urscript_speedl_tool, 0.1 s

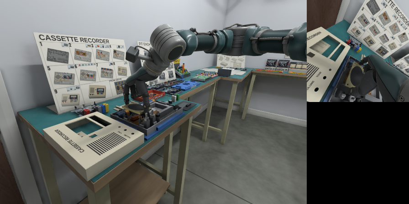R -52 183 462, 0 100 -1, -74 0 67, 54, tips 16 0 124, 15 94 125, 6 45 63, -11 42 56, -22 42 51. Base. Camera 253, 1 34 94, 100 -3 0

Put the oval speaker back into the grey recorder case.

speedl(in_tool([-0.001, 0.001, 0.020, -0.01, -0.07, -0.09]), a=5)
rq_move(151)
set_thumb([0.000, 0.000, 0.000])
set_index([0.000, 0.000, 0.000])
set_middle([0.000, 0.000, 0.000])
set_ring([0.000, 0.000, 0.000])
set_little([0.000, 0.000, 0.000])
set_base([0.000, 0.000, 0.00])
